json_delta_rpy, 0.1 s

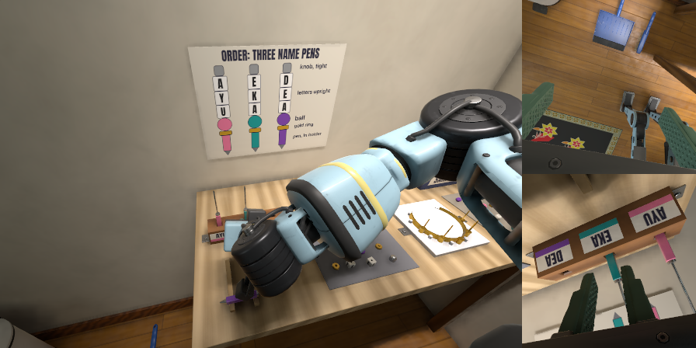R 531 -101 93, 78 -9 -61, 21 97 12, 26. L 489 381 246, 0 0 -100, 0 -100 0, 110. Base. Head -18 36. Camera 222 -27 465, 77 -25 -59, -31 -95 0

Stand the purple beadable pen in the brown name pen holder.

{"right": {"position": {"x": -6.7, "y": 1.9, "z": -0.7}, "rotation": {"roll": 3.7, "pitch": 3.3, "yaw": -3.5}}}
